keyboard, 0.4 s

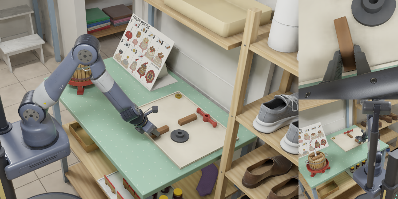R 53 1210 1402, 51 78 35, 58 -1 -81, 24. Base. Camera 2093, 1 59 81, 100 -2 0

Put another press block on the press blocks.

> a8 r48 w11 x24
